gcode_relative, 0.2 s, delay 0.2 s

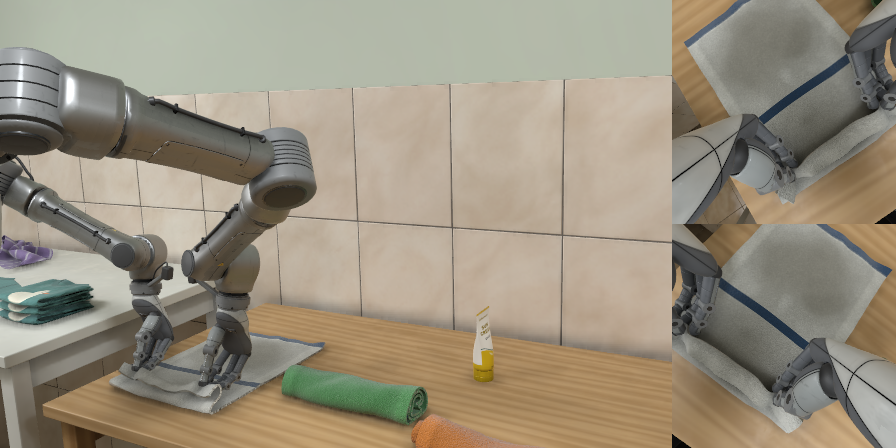R 522 -89 38, -73 5 -69, 69 6 -72, 0, tips 17 44 134, 25 58 136, 5 57 134, -11 57 132. L 521 88 39, -73 -5 -69, -69 5 72, 0, tips 17 -43 134, 28 -56 136, 6 -58 135, -11 -57 132. Base. Camera -472 -1025 592, 83 52 -19, 53 -85 -5

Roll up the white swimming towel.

T1 G91 G1 X1.8 Y0.1 Z0.7 A0.1 B-0.7 C0.0 S30.0
T1 M100 (thumb) -0.2 -0.5 0.3
T1 M100 (index) -0.1 0.1 0.3
T1 M100 (middle) 0.1 -0.3 0.5
T1 M100 (ring) 0.0 4.6 0.3
T2 G91 G1 X2.1 Y-0.7 Z1.3 A-0.3 B-0.9 C0.1 S30.2
T2 M100 (thumb) -0.1 0.2 -0.6
T2 M100 (index) -1.2 1.8 -1.7
T2 M100 (middle) 0.1 -0.2 -0.7
T2 M100 (ring) -0.5 -3.1 -0.1
